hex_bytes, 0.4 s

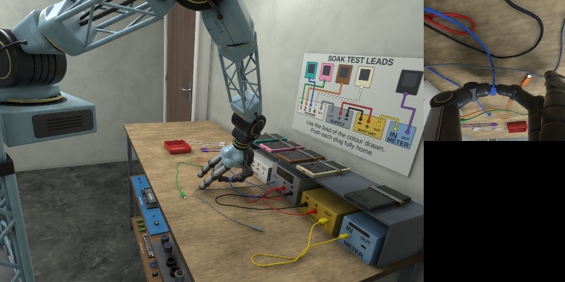R 97 458 905, -12 94 33, -98 -5 -21, 9, tips 0 -18 158, 30 108 170, 0 13 160, -30 105 171. Base. Camera 489, 2 32 95, 100 -7 0

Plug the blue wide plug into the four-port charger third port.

62584282E8E27D4A4BFFF80081B7F88007C28268007D87EB8007AF82B800800800
